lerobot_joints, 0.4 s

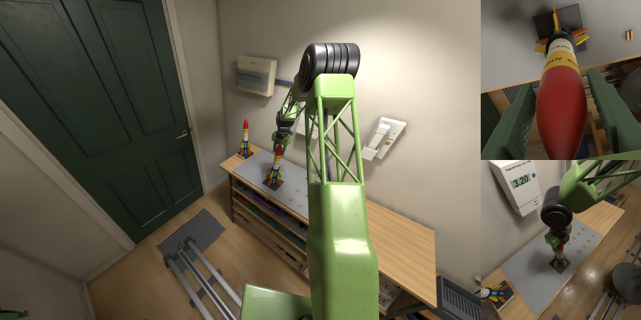R joints -8 44 93 1 43 39, 909 119 299, -1 1 -100, -52 -85 0, 53. Torso joints 819. Base. Camera 24 210 931, 76 14 -63, 18 -98 0
{"j1.pos": -7.9, "j2.pos": 43.8, "j3.pos": 93.1, "j4.pos": 0.6, "j5.pos": 43.5, "j6.pos": 39.0, "grip.pos": 51, "t1.pos": 818.8, "forward.pos": 0.0, "left.pos": 0.0, "turn_left.pos": 0.0}

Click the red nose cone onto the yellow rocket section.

{"j1.pos": -7.9, "j2.pos": 41.4, "j3.pos": 91.5, "j4.pos": 0.5, "j5.pos": 47.5, "j6.pos": 39.0, "grip.pos": 51, "t1.pos": 818.8, "forward.pos": 0.0, "left.pos": 0.0, "turn_left.pos": 0.0}
